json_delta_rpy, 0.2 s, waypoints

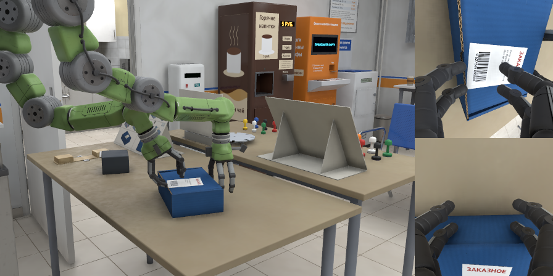R 580 -172 58, 1 0 -100, -36 -93 0, 79, tips 18 -48 147, 18 47 147, -18 47 147, -18 -48 147. L 423 -111 100, 41 -17 -89, 83 -33 45, 44, tips 18 28 147, 18 -32 146, -18 -32 145, -18 28 147. Base. Camera -260 -1177 510, 60 77 -22, 79 -61 0

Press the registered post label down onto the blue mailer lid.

{"right": {"position": {"x": -3.7, "y": 1.4, "z": -2.1}, "rotation": {"roll": 0.3, "pitch": 0.5, "yaw": 0.1}, "thumb": {"thumb_x": 0.0, "thumb_y": -0.2, "thumb_z": 0.0}, "index": {"index_x": 0.0, "index_y": 0.4, "index_z": 0.0}, "middle": {"middle_x": 0.0, "middle_y": 0.3, "middle_z": -0.1}, "ring": {"ring_x": 0.0, "ring_y": 0.4, "ring_z": 0.0}}, "left": {"position": {"x": 13.5, "y": -3.1, "z": -8.3}, "rotation": {"roll": 0.0, "pitch": -1.2, "yaw": 0.1}, "grip": 0.25, "thumb": {"thumb_x": 0.6, "thumb_y": 0.6, "thumb_z": -0.5}, "index": {"index_x": 0.0, "index_y": 6.0, "index_z": 1.0}, "middle": {"middle_x": 0.0, "middle_y": 6.0, "middle_z": 2.0}, "ring": {"ring_x": 0.0, "ring_y": 0.0, "ring_z": 0.1}}, "base": {"forward": 0.1, "left": 0.1, "turn_left": 0.0}}
